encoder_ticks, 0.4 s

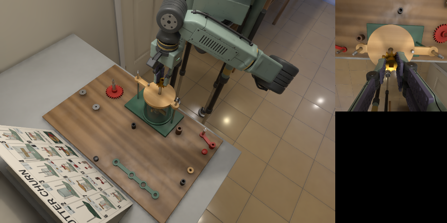R joints -50 108 55 121 -125 -108 113, 539 -89 234, 0 0 -100, -25 -97 0, 19. Torso joints 619. Base. Camera 1025 50 807, -54 -11 -84, -36 93 11
1478,3273,2670,3422,627,816,3328,19,619,0,0,2048

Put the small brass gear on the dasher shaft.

1485,3264,2683,3418,643,818,3339,11,620,0,0,2048
